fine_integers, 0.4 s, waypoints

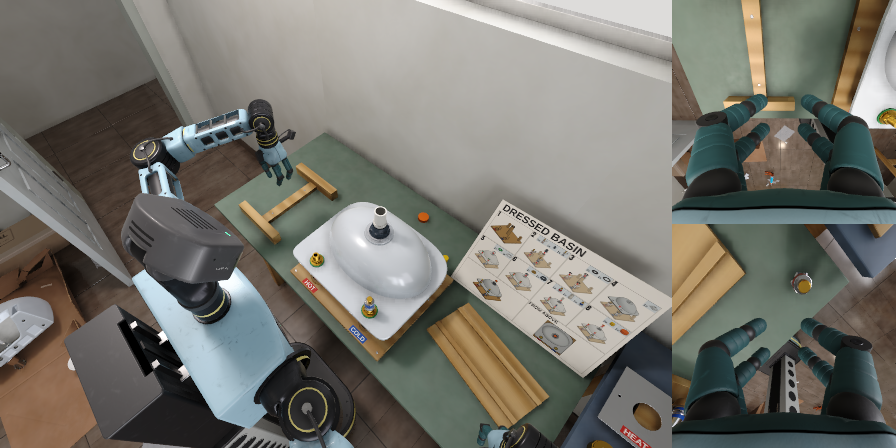R 299 -518 99, -1 2 -100, -76 -65 -1, 35, tips 19 -26 131, 19 25 131, -19 24 131, -19 -24 131. L 420 367 253, 0 0 -100, 0 -100 0, 34, tips 18 25 131, 19 -25 131, -19 -25 131, -19 24 131. Base. Camera 86 -344 1013, 35 47 -81, 73 -68 -7
29876,-51846,9864,-28399,13064,316,3457,1893,-2554,13123,1857,2523,13105,-1857,2445,13095,-1857,-2434,13060,42036,36721,25299,31382,12,-7,3383,1849,2509,13134,1857,-2494,13107,-1857,-2465,13104,-1857,2446,13120,0,0,0

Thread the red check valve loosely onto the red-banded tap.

29247,-55877,7485,-29693,10323,11,3436,1897,-2538,13120,1857,2541,13099,-1857,2388,13101,-1857,-2385,13060,42020,36720,25282,31376,13,-31,3362,1849,2523,13138,1857,-2467,13117,-1857,-2498,13111,-1857,2478,13127,-2,-7,0
